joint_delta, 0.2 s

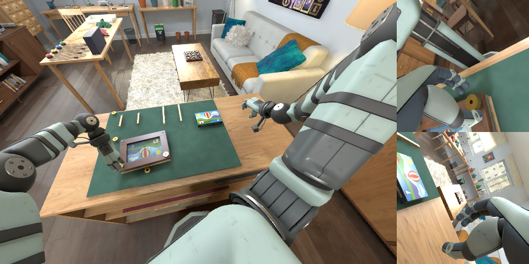R joints 170 28 -65 134 -42 22 -69, 369 -494 161, 30 -28 -91, 94 -8 33, 39, tips 13 13 105, 20 65 105, 5 65 106, -8 34 55. L joints 110 -2 10 56 -40 -90 -125, 497 113 73, 0 0 -100, 99 13 0, 39, tips 13 -14 105, 20 -65 105, 5 -66 106, -8 -34 55. Torso joints 674. Base. Head -34 52. Camera 117 -43 600, 51 -34 -79, -56 -83 0

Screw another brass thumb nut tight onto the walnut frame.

R500501499499500499500499t500499500i500500500m500500500r500500500 L541573536597572630634500t500500500i500500500m500500500r500500500 B500500500
